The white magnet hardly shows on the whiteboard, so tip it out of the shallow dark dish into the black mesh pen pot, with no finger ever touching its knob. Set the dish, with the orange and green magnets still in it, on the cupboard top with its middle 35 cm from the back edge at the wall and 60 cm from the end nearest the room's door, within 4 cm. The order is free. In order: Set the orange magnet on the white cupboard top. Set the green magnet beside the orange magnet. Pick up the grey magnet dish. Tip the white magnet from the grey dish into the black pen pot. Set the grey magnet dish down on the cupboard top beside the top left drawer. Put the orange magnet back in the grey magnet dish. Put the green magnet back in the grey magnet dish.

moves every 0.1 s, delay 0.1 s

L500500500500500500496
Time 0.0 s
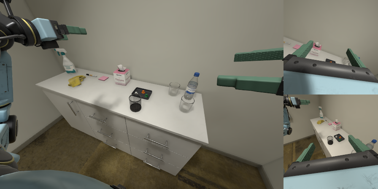C538 R551524304439532572571483568110e626562238 L433512363537513592592480466110e383570291

L503505502500501501500
L508512505499503502493
L515522510498505503500
L521531514498507504491
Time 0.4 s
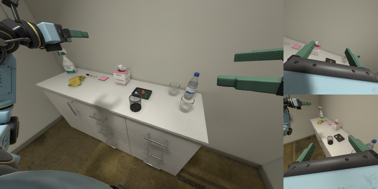C538 R551524304439532572571482568110e626562238 L436517366541516590591482462100e384572290

L525537517498509505500
L528542518497510506491
L529543519497510507500
L529543519497510507491
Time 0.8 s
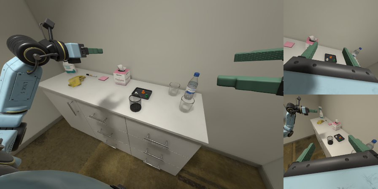C538 R551524304439532572571483568110e626562238 L448535374551523583586488450082e386577290

L529543519497510506500
L529544518497510506491
L528544519497510506500
L528543519497510506491
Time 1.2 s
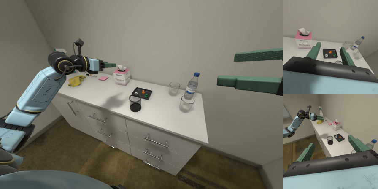C538 R551524304439532572571482568110e626562238 L460554382560532573578493438064e389578293

L529544519497510507500
L528543518497510507492
L528543518497510506500
L528543518497510506492
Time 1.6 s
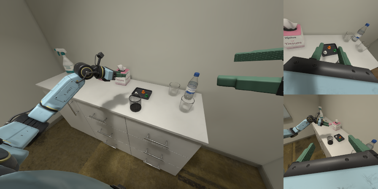C538 R551524304439532572571482568110e626562238 L473573390567542561568497427047e398581300

L528543519497510506500
L528543519497509506495
L527541518497508506500
L525538517498507505500
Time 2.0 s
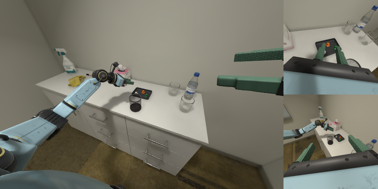C538 R551524304439532572571482568110e626562238 L485592398571551549558499418034e411584308

L523533516499505503500
L520528515500502502500
L516521513
L512515510
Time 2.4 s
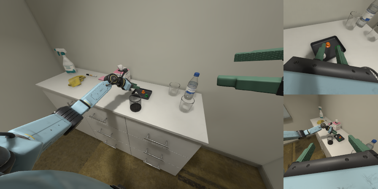C538 R551524304439532572571482568110e626562238 L494604405572553545553500415034e423585313

L507509506500500500500
L503504502
hold
hold
L505505504
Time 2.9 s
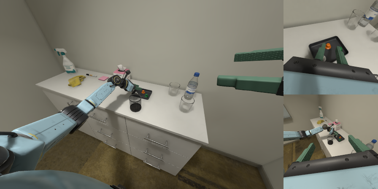C538 R551524304439532572571483568110e626562238 L496607406572553545553500415034e426585314

L510510509
L516515513
L517517515
L514518512
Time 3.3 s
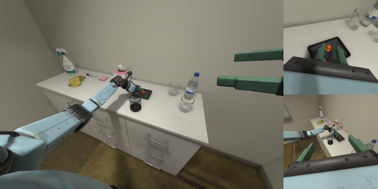C538 R551524304439532572571483568110e626562238 L501612411572553545553500415034e435583317

L510516509
L506512505
L504508503
L502505501
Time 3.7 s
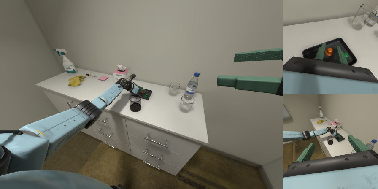C538 R551524304439532572571483568110e626562238 L505618414572553545553500415034e442582319

hold
hold
L499500500500500500480
hold
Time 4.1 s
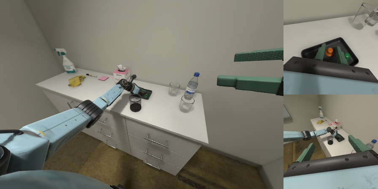C538 R551524304439532572571483568110e626562238 L505619414572553545553500415034e442582319

hold
hold
hold
hold
L500491501
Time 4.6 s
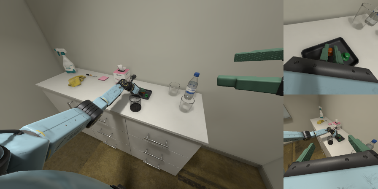C538 R551524304439532572571483568110e626562238 L505619414572553545553500415016e442582319

L497482501500499500500
L486476501500494500500
L472477500499489500500e470508491
L460483500500486500500
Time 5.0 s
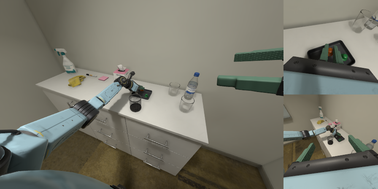C538 R551524304439532572571483568110e626562238 L499610414567554551560500420016e434583317

L455491501500484500500
L452498501500482500500
L452503501500482499500
L458510500500484499500
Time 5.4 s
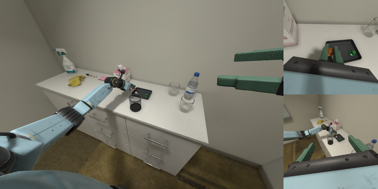C538 R551524304439532572571483568110e626562238 L478608415552553567579500438016e419586310

L465515500500487500500
L477520501500491500500
L489523501
L496519500500498500500
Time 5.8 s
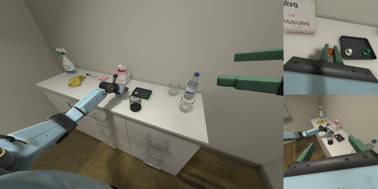C538 R551524304439532572571483568110e626562238 L468616415543553573586500450016e416590306

L499513499
L500507500
hold
hold
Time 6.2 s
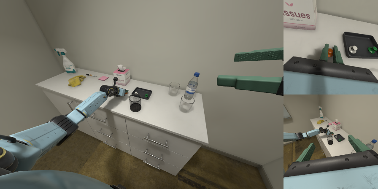C538 R551524304439532572571483568110e626562238 L467620415542553574587500450016e417591305

hold
hold
L500500500500500500516
hold
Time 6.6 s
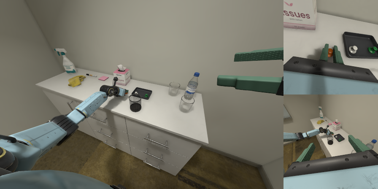C538 R551524304439532572571483568110e626562238 L467620415542553574587500450024e417591305

hold
hold
L500496500
L500488500
L503480499500503500500
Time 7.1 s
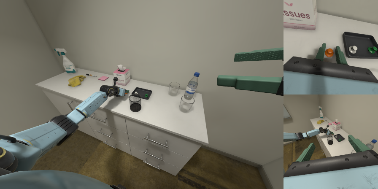C538 R551524304439532572571483568110e626562238 L467619415542553574587500450032e416590305

L509476496499508501500
L515477493499512502500
L519483492499515502500
L522490491498517502500
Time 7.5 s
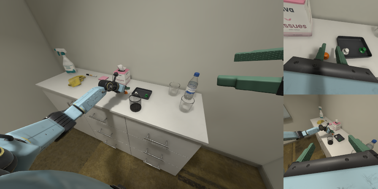C538 R551524304439532572571483568110e626562238 L472609413550555567580501440032e414585308

L522494491498517502500
L521496490499517502500
L521498490499517502500
L521498490499517502500
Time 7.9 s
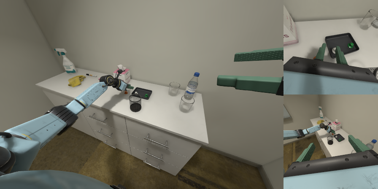C538 R551524304439532572571483568110e626562238 L481607409564558551562502421032e418582313

L521499490499518502500
L521500489498518502500
L521500489498517502500
L519500490499516502500
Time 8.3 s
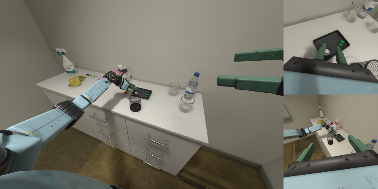C538 R551524304439532572571483568110e626562238 L491606404573561531539501408032e425578318

L519501490499516502500
L516501492499515501500
L513500493499512501500
L509500495499508501500
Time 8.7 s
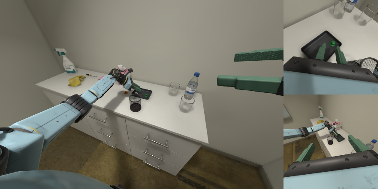C538 R551524304439532572571483568110e626562238 L498606400577562513517500401032e433574322

hold
hold
hold
L506505500
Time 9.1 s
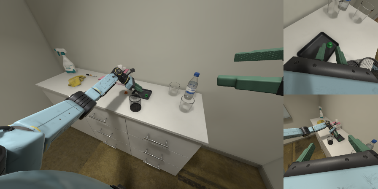C538 R551524304439532572571483568110e626562238 L500606399577563509512500401032e435573323

L513511501
L520516502
L522518503
L519519501
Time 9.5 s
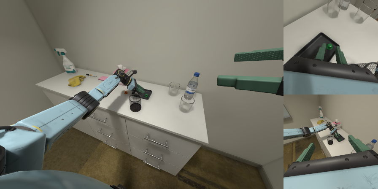C538 R551524304439532572571483568110e626562238 L506612400577563509512500401032e443573324

L513516501
L508513501
L505509501
hold
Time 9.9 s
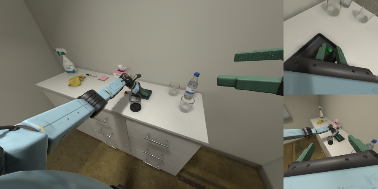C538 R551524304439532572571483568110e626562238 L511618400577563509512500401032e449571324

L501501500
hold
L500500500500500500482
hold
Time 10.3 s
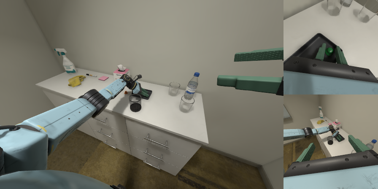C538 R551524304439532572571483568110e626562238 L512619400577563509512500401028e449571324

hold
hold
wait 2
L500492500
L498483501500499500500
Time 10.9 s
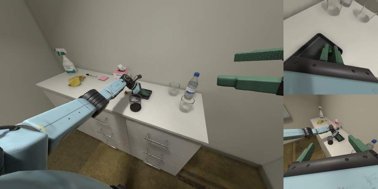C538 R551524304439532572571483568110e626562238 L512618400577563509512500401016e449572324

L491478507500494500500
L483480513500488500500
L478485517500485500500e479508495
L476491518500484500500
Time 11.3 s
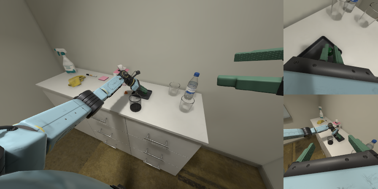C538 R551524304439532572571483568110e626562238 L507610404575563518524500403016e440574323

L476495519500483500500
L475496520500482500500
L475498519500482500500
L475499519500483500500
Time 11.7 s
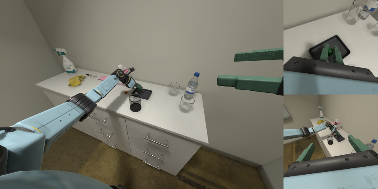C538 R551524304439532572571483568110e626562238 L496607412568563537548500412016e433575321

L474501519500483500500
L474503519501482500500
L474504518501482500500
L474506518500483500500
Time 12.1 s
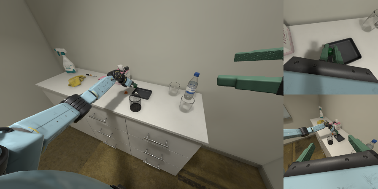C538 R551524304439532572571483568110e626562238 L485608421556563554569500428016e429576320

L475510518500484500500
L477514516500485500500
L485518510500489500500
L492520505500494500500
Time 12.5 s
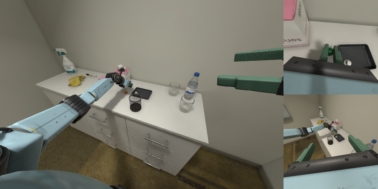C538 R551524304439532572571483568110e626562238 L474613428542563565584500446016e430576320

L497518502
L499512501
L500506500
hold
